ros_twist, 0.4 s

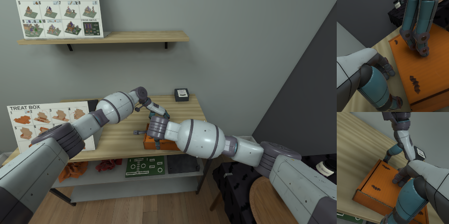R 618 45 94, 3 0 -100, 100 -7 3, 100, tips 21 -2 153, 30 117 155, 6 119 154. L 789 56 48, 0 1 -100, -2 100 1, 60, tips 22 -18 153, 30 -98 154, 6 -98 154. Base. Camera 130 -1 706, 76 -1 -65, -1 -100 0

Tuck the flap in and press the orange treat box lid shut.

right_twist: {linear: {x: -0.008, y: 0.001, z: -0.018}, angular: {x: 0.00, y: -0.02, z: 0.00}}
right_gripper: {position: 0.098}
right_thumb: {thumb_x: 0.000, thumb_y: 0.000, thumb_z: 0.000}
right_index: {index_x: 0.000, index_y: 0.000, index_z: 0.000}
right_middle: {middle_x: 0.000, middle_y: -0.003, middle_z: 0.001}
left_twist: {linear: {x: 0.000, y: 0.000, z: 0.000}, angular: {x: 0.00, y: 0.00, z: 0.00}}
left_gripper: {position: 0.060}
left_thumb: {thumb_x: 0.000, thumb_y: 0.000, thumb_z: 0.000}
left_index: {index_x: 0.000, index_y: 0.000, index_z: 0.000}
left_middle: {middle_x: 0.000, middle_y: 0.000, middle_z: 0.000}
cmd_vel: {linear: {x: 0.000, y: 0.000}, angular: {z: 0.000}}
